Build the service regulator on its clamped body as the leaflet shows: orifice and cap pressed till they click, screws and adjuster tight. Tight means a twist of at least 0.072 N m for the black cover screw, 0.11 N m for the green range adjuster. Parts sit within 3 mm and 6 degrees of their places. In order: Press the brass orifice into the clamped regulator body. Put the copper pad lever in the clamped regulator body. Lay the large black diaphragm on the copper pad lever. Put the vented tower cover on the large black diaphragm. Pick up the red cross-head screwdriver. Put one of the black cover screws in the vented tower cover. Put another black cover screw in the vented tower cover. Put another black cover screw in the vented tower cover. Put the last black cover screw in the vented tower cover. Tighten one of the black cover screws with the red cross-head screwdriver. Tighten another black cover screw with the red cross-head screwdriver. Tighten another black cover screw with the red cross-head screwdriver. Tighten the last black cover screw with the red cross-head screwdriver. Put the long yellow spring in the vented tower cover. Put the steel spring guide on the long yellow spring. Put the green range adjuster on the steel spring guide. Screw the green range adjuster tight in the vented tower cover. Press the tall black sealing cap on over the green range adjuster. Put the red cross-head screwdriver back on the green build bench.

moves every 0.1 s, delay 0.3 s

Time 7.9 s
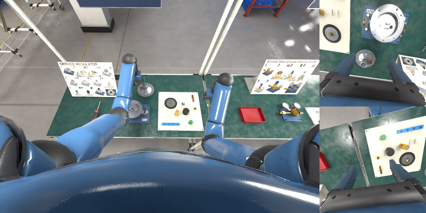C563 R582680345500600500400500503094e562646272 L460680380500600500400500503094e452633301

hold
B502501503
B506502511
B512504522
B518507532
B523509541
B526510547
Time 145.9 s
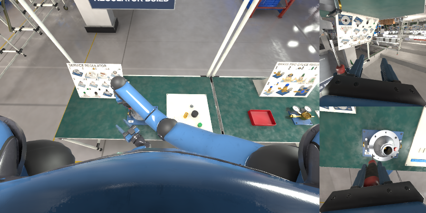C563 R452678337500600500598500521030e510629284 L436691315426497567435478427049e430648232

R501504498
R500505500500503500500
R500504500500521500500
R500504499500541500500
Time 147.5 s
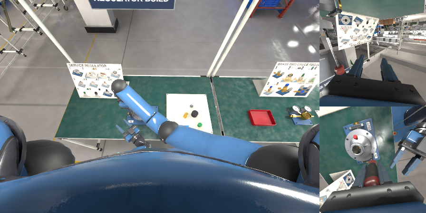C563 R452679336500600500472500404030e511630283 L435691316426497567435478427049e430649232

R501502501500551501500
R501502501500551500500
R501502501500551500500
R501502501500551500500
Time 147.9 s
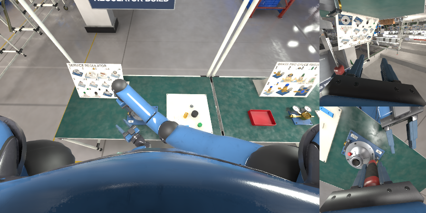C563 R453679336500600500413500451030e511630283 L435691316426497567435478427049e430649232

R501502501500551500500
R501502500501551500500
R501502500501551500500
R501502500500551500500
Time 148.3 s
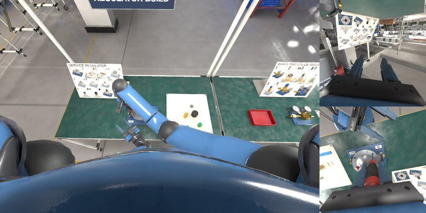C563 R453679337500600499403500526030e512630283 L435691316426497567435478427049e430649232

R501502500500551500500
R501502500500551500500
R501502500500552500500
R501502499500552500500
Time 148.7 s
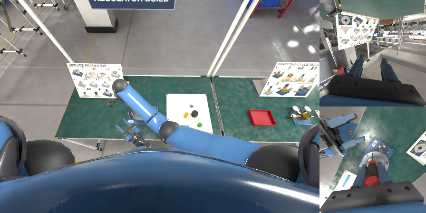C563 R453679336500600500458500591030e512631283 L435691316426497567435478427049e430649232

R501502499500551500500
R501502499500547499500
R500502499500529499500
R500502499500510499500
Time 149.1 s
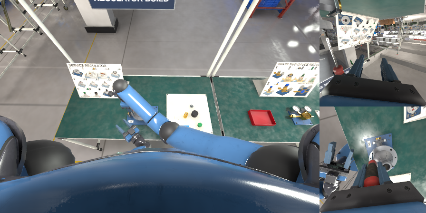C563 R454679336499600500525500597030e512631282 L435691316426497567435478427049e430649232

R501502500500502500500
hold
hold
R501499500
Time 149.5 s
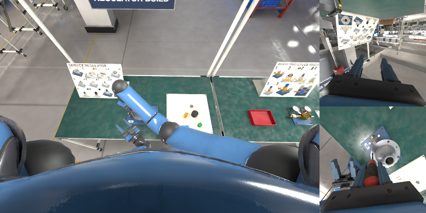C563 R454679336500600501549500587030e512631282 L436691316426497567435478427049e430649232

R500496500500496499500
R500496500500477499500
R500497501500457500500
R500499501500448500500
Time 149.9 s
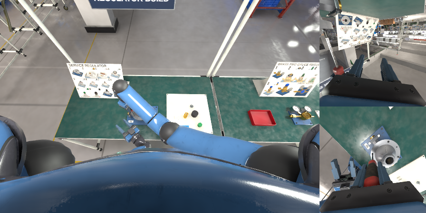C563 R454679336500600500547500588030e512631282 L436691315426497567435478427049e430649232

R500499501500446500500
R500499501500446500500
R499499501500446500500
R499500501500446500500
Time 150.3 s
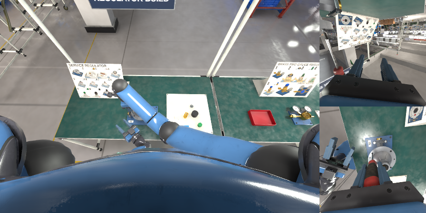C563 R454678336500600500465500594030e512631282 L435691315426497567435478427049e430649232

R499500500500446500500
R499499500499446500500
R499499500500446500500
R499499500500446500500
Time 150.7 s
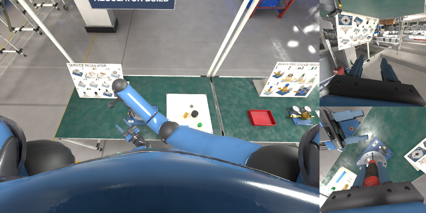C563 R453678337500600501412500547030e512631282 L436691315426497567435478427049e430649232

R499500499500446500500
R499500499500446500500
R500500499500445500500
R500499499500445500500
